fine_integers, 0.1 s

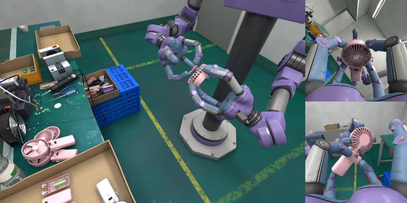R 544 -102 275, 43 90 -5, 54 -30 -78, 33, tips 0 -27 163, 115 0 177, 0 25 163, -115 0 177. L 592 -49 293, 0 -94 35, 23 34 91, 71, tips 0 46 178, 46 1 178, 0 -44 178, -45 1 178. Camera 1046 67 649, -56 -38 -73, -58 82 2
54433,-10220,27502,-16758,-1838,-8544,3289,0,-2717,16285,11463,-1,17720,27,2531,16333,-11468,-2,17733,59198,-4858,29292,12043,1371,-2041,7112,0,4635,17820,4559,53,17824,3,-4438,17796,-4512,65,17817

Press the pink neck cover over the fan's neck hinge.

54454,-9159,27689,-16823,-1897,-8430,1792,0,-1743,15640,11505,-1,17693,123,1206,15478,-11470,-2,17766,59197,-4855,29318,12028,1399,-2063,5618,0,931,16014,-636,350,14625,12,361,15000,497,432,14723
